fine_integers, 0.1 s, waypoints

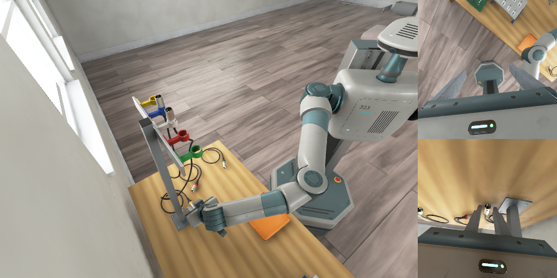R 545 -720 21, -42 -46 -78, 74 -67 0, 32. L 521 -39 475, 0 0 -100, 0 -100 0, 128. Camera 903 -535 854, -67 -17 -72, -20 98 -5
54458,-72004,2134,24988,11035,-8857,3235,52137,-3929,47513,-31401,-30,18,12800

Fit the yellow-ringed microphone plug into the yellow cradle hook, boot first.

54198,-72312,1526,25053,10975,-8902,3170,52168,-3840,47520,-31412,-34,-1,12800
